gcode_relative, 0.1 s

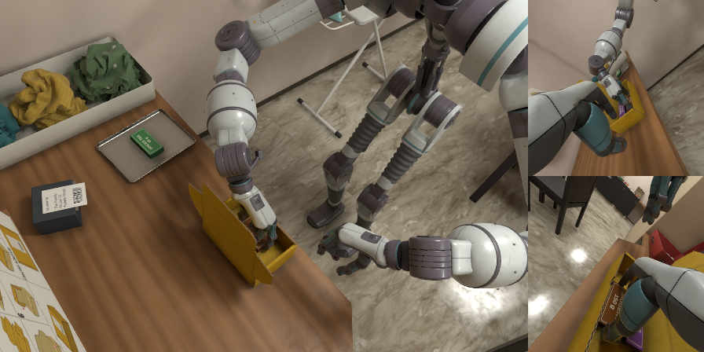R 681 30 807, 11 0 -99, -2 100 0, 65, tips 21 0 153, 21 114 155, 9 56 79. L 629 255 944, 35 -16 -92, -13 97 -22, 28, tips 21 -25 153, 22 -91 154, 9 -55 93. Base. Camera 1103 406 1895, -43 -38 -82, -76 64 10

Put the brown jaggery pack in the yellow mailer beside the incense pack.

T1 G91 G1 X0.0 Y0.0 Z0.0 A0.0 B0.0 C0.0 S66.5
T1 M100 (thumb) 0.0 -1.1 0.0
